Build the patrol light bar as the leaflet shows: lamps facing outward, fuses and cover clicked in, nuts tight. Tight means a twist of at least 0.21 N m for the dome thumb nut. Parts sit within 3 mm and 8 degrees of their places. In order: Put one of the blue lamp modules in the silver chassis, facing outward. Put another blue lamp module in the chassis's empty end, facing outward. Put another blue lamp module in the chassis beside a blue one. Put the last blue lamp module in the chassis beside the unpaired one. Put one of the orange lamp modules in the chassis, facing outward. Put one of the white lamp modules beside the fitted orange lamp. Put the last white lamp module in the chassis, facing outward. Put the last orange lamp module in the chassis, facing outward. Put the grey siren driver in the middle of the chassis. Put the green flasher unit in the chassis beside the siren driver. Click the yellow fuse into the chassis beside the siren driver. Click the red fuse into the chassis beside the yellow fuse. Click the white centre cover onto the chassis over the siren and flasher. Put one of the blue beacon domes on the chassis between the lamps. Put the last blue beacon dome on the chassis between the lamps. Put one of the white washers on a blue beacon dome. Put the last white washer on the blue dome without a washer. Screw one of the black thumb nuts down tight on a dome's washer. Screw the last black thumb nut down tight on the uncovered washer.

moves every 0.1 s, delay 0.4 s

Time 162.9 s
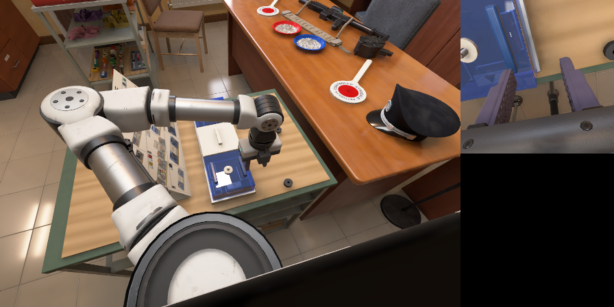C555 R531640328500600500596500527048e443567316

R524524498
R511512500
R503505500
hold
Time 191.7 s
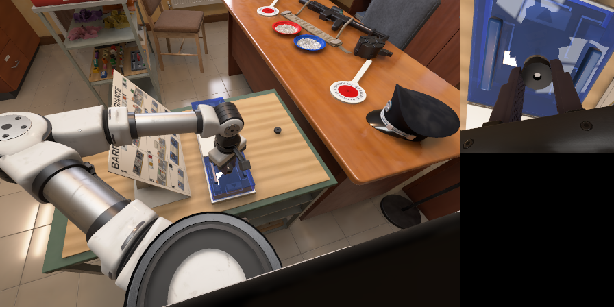C555 R502645330501600500416501445029e423564292

R499501501500558501500e502500502
R500501501500556501500
R500501501500548501500
R500500500500537500500
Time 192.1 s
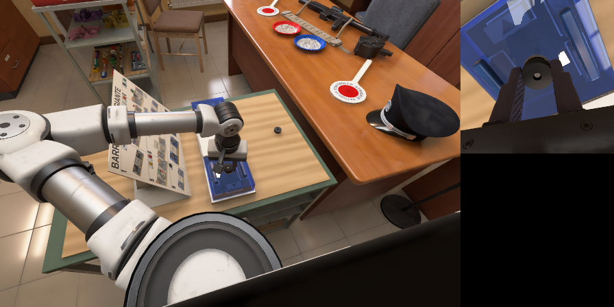C555 R502645330501600500403501524029e423563292

R500500500500521500500
hold
hold
hold
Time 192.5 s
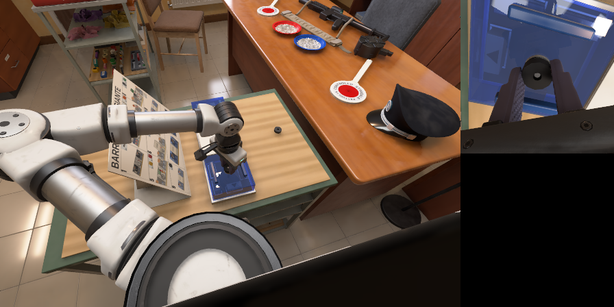C555 R502645330501600500440500580029e423563292

R500500500500500500510
hold
hold
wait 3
R500500500500491500500
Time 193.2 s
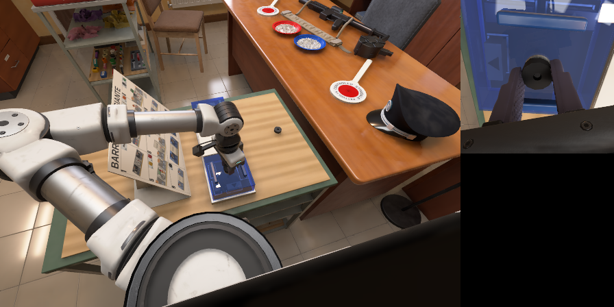C555 R502645330501600500446500584029e423562292

R500500500500476500500
R500500500500461500500
R500500500500450500500
R500500500500444500500e498504499
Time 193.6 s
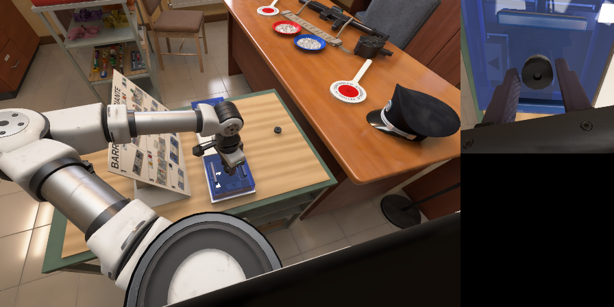C555 R502645330501600500445500584039e423563292

R500500500500442500500
R500501501500441500500
R500501500500441500500
R500500500500442500500
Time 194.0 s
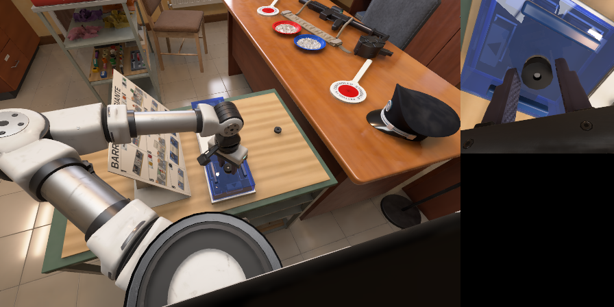C555 R502645330501600500412500548039e423563292

R500500500500442500500
R500500500500442500500
R500500500500442500500
R500500500500442500500e498506499
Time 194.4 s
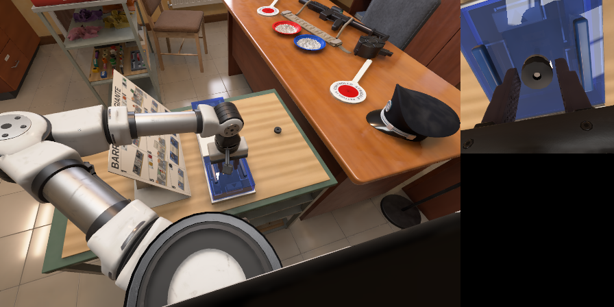C555 R502645330501600500410501457039e423564292

R500500500500441500500
R500500500500441500500
R500500500500442500500
R500500500500442500500
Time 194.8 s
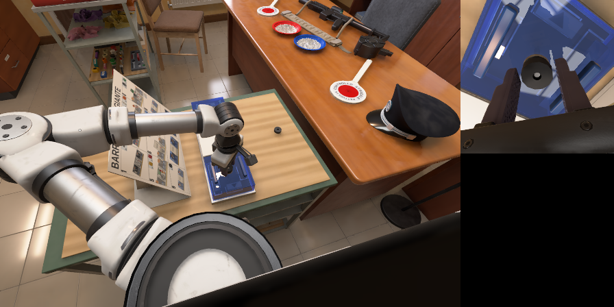C555 R502645330500600500471500404039e422565292

R500500500500442500500
R500500500500442500500
R500500500501442500500
R500500500501442500500
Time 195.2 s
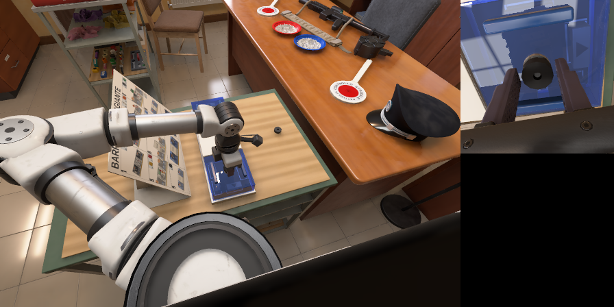C555 R502645330500600500552500414039e422566292

R500500500500442500500e500507500
R500500500500447500500
R500500500500456500500
R500500500500471500461
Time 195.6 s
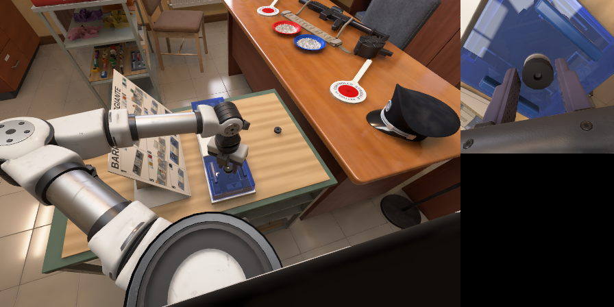C555 R502645330500600500598500481039e422567292

R500500500500486500500
hold
hold
hold
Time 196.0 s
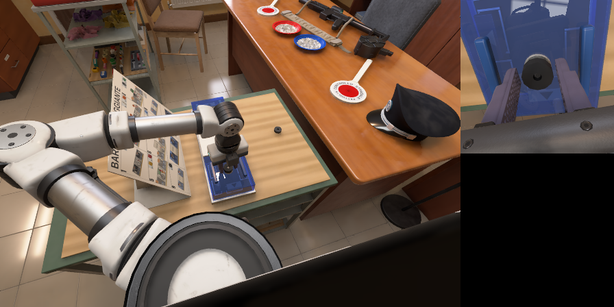C555 R502645330500600500587500548039e422569292

hold
R500500500500509500500
R500500500500526500500
R500500500500542500500
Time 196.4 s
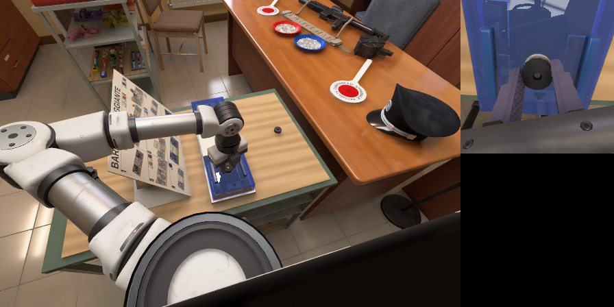C555 R502645330500600500584500554029e422569292

R500500500500553500500
R500500500500558500500
R500500500500560500500
R500500500500561500500e500499500
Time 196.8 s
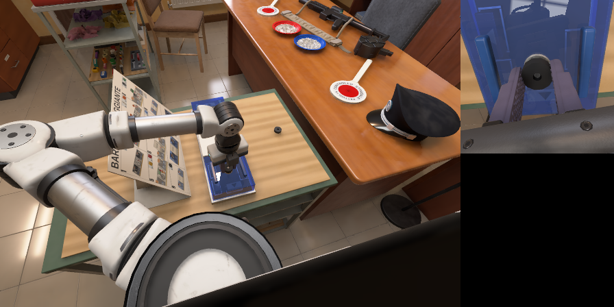C555 R502645330500600500597500524029e422568292

R500500500500561500500
R499500500500561500500
R499500500500561500500
R499500500500561500500
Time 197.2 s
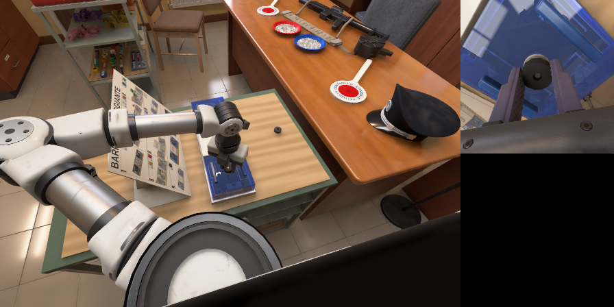C555 R502645330500600500582500443029e422567292

R499500500500561500500
R499500500500561500500e499499499
R499500500500561500500
R499500500500561501500
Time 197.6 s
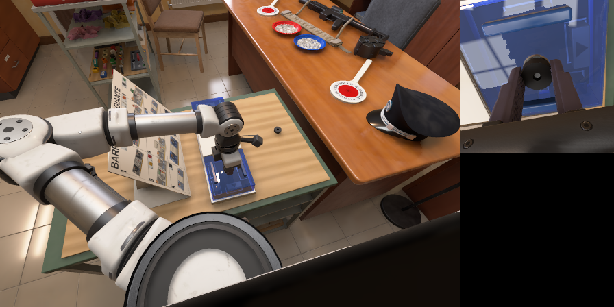C555 R502645330501600500509500400029e422565292

R499500500500561501500
R499500500500556500500
R499500500500549500500e501499500
R499500500500542500500
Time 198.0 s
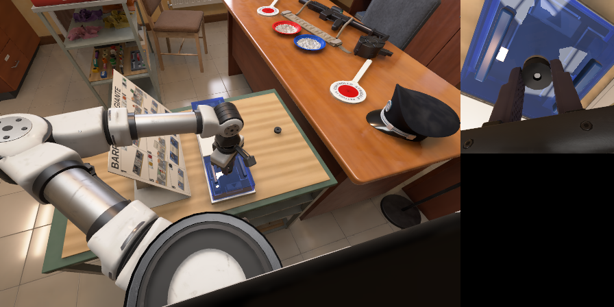C555 R502645330501600500429501429029e423565292

R499500500500536500500
R500500500500530500500
R500500500500526500500
R500500500500522500500
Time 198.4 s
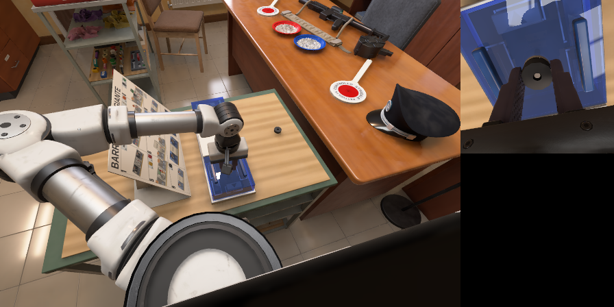C555 R502645330501600500400501493029e423563292

R499500500500518500500
R499500500500513500500
R499500500501508501500
hold
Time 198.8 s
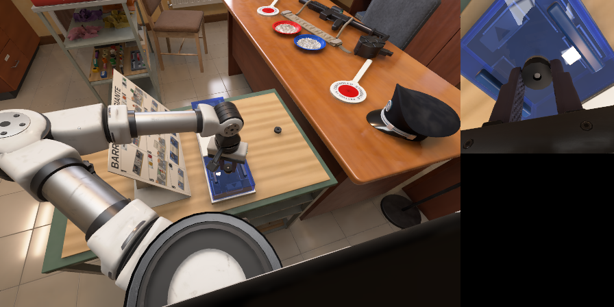C555 R502645330501600500404501529029e423563293

hold
R500500500500502500515
hold
R500499500
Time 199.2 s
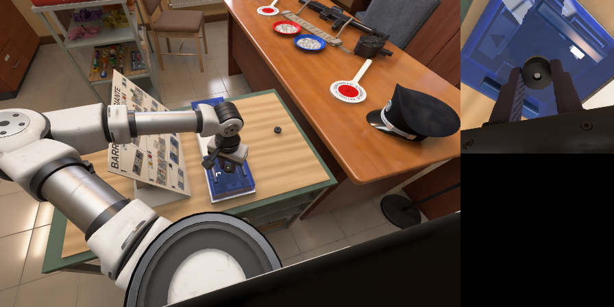C555 R502645330501600500408501539029e423563292

hold
hold
hold
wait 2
R500492500500500500504
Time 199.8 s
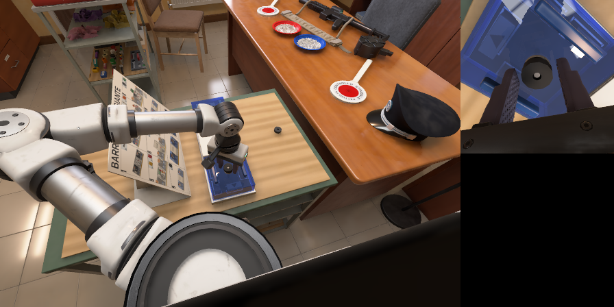C555 R502645330501600500408500540044e423562292

R500485500
R500482501500499500500
R502485503500496500500
R506491508500488500500
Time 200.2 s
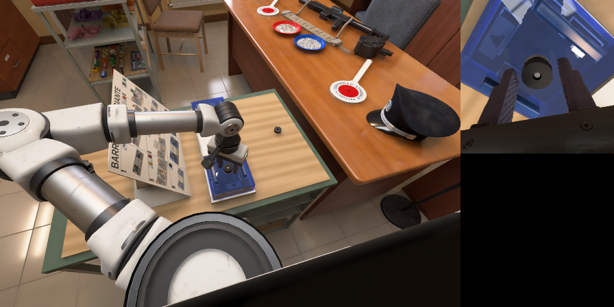C555 R502644330501600500409500540044e423562292

R512497513500479500500
R519500520500468500500
R524500526500459500500
R526500529500454500500
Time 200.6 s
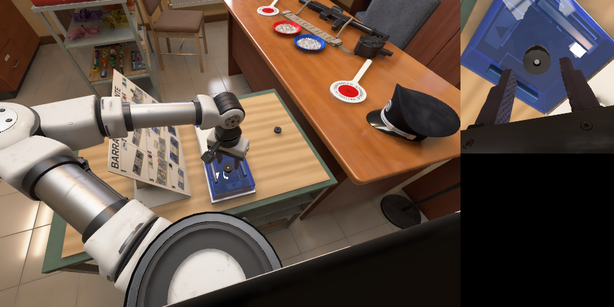C555 R503638332501600500406500533048e424559293

R526500529500452500500e525505530
R527500529500452500500e525505528
R527500530500452500500e528502527
R527500530501452500500
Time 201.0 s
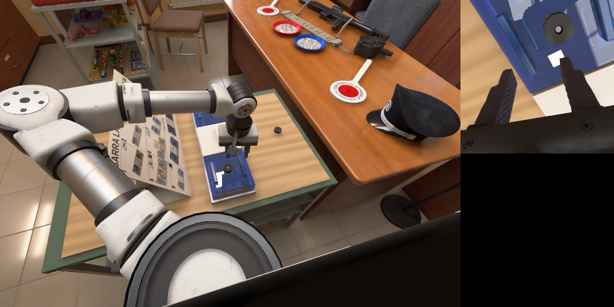C555 R512638342500600500402500480048e432558304

R527500530501452500500
R527500529501452500500
R526500530501452500500
R526500530501453500500
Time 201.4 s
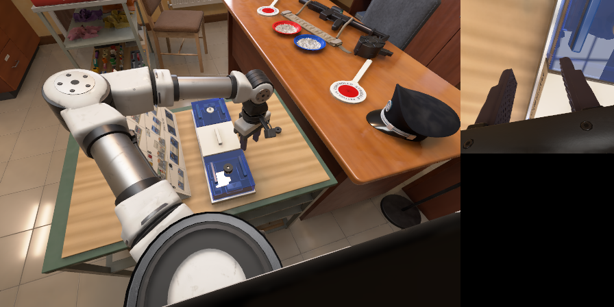C555 R523638354500600500438500422048e444560316

R527500530501453499500
R527500529501452499500
R527501529500452500500
R527507529500452500500
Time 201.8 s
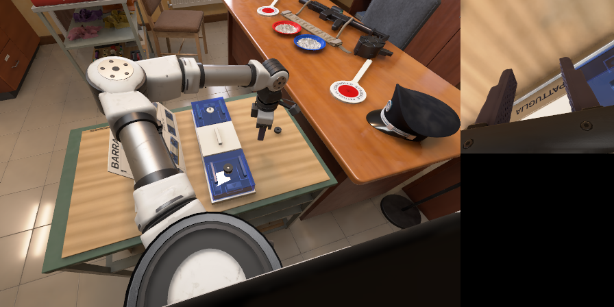C555 R535638366500600500501500400048e457560324

R527516529501453500500
R524531527501457500500
R521540524501462500500
R515537517501472500500
